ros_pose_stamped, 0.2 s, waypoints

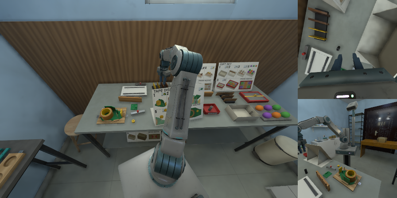R 576 -284 226, -1 0 -100, -99 -15 1, 33. Base. Head -25 46. Camera -4 116 732, 63 -29 -72, -42 -91 0
pose: {position: {x: 0.5758, y: -0.2836, z: 0.2263}, orientation: {x: 0.759, y: -0.651, z: -0.005, w: 0.004}}
gripper: {position: 0.0331}
base: {forward: 0.0000, left: 0.0000, turn_left: 0.000}
head: {pan: -0.437, tilt: 0.801}

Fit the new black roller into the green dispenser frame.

pose: {position: {x: 0.5992, y: -0.2714, z: 0.1742}, orientation: {x: 0.773, y: -0.634, z: -0.001, w: 0.002}}
head: {pan: -0.440, tilt: 0.802}
